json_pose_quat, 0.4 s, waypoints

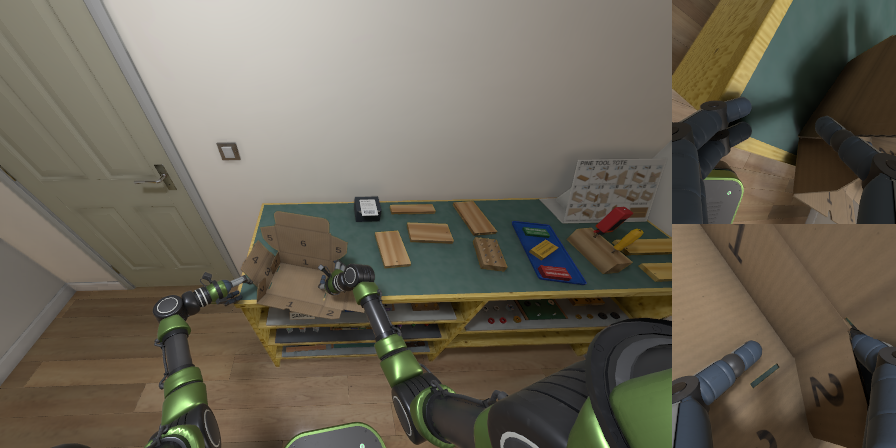R 649 -61 29, 78 13 -61, 49 -73 47, 50, tips 0 -27 143, 12 39 147, -12 41 146. L 614 258 44, 48 -46 -75, 28 -73 62, 53, tips 0 36 145, 12 -35 146, -12 -35 146. Base. Camera 108 -10 840, 70 -11 -71, -15 -99 0
{"right": {"position": [0.649, -0.061, 0.029], "rotation": [0.104, 0.825, 0.350, 0.431], "gripper": 0.050, "thumb": [0.000, -0.027, 0.143], "index": [0.012, 0.039, 0.147], "middle": [-0.012, 0.041, 0.146]}, "left": {"position": [0.614, 0.258, 0.044], "rotation": [0.296, 0.910, 0.216, 0.192], "gripper": 0.053, "thumb": [0.000, 0.036, 0.145], "index": [0.012, -0.035, 0.146], "middle": [-0.012, -0.035, 0.146]}, "base": [0.000, 0.000, 0.000]}

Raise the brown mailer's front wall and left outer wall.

{"right": {"position": [0.648, -0.064, 0.013], "rotation": [0.117, 0.826, 0.359, 0.419], "gripper": 0.055, "thumb": [0.000, -0.036, 0.146], "index": [0.012, 0.033, 0.147], "middle": [-0.012, 0.040, 0.146]}, "left": {"position": [0.600, 0.237, 0.039], "rotation": [0.313, 0.874, 0.359, 0.097], "gripper": 0.057, "thumb": [0.000, 0.038, 0.146]}}
